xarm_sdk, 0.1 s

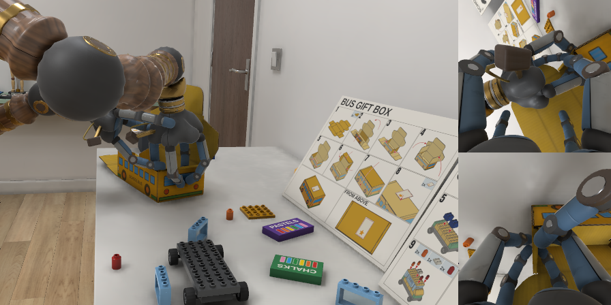R 665 -196 48, 21 7 -98, 63 75 18, 13, tips 0 -18 173, 17 0 173, 1 14 174, -17 0 172. L 632 -173 174, 86 -46 -21, -32 -18 -93, 173, tips 0 90 181, 102 0 179, 0 -102 179, -103 0 179. Base. Camera 191 -1131 371, 53 82 -23, 84 -53 6
right.set_servo_cartesian([664.6, -196.2, 47.8, 169.3, 6.5, 138.7])
right.set_gripper_position(56)
right.move_thumb(0.0, -17.9, 172.7)
right.move_index(17.4, -0.4, 173.2)
right.move_middle(1.3, 14.5, 173.6)
right.move_ring(-17.4, -0.2, 172.2)
left.set_servo_cartesian([631.5, -172.6, 173.5, -102.6, -17.7, -114.2])
left.set_gripper_position(752)
left.move_thumb(0.0, 90.0, 181.3)
left.move_index(102.1, 0.4, 178.8)
left.move_middle(0.1, -102.5, 179.1)
left.move_ring(-102.5, -0.2, 179.1)
base.move(0.0, 0.0, 0.0)

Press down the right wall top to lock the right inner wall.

right.set_servo_cartesian([664.4, -195.5, 48.1, 169.4, 6.4, 138.8])
right.set_gripper_position(0)
right.move_thumb(0.0, -9.9, 167.7)
right.move_index(9.9, -2.4, 168.7)
right.move_middle(-6.7, -2.0, 163.1)
right.move_ring(-5.9, 8.8, 164.7)
left.set_servo_cartesian([632.7, -172.6, 158.9, -102.4, -17.0, -114.0])
left.set_gripper_position(830)
left.move_thumb(0.0, 108.5, 177.2)
left.move_index(102.5, 0.4, 178.7)
left.move_middle(0.1, -102.5, 178.8)
left.move_ring(-103.5, -0.2, 178.7)
base.move(0.1, 0.0, 0.0)
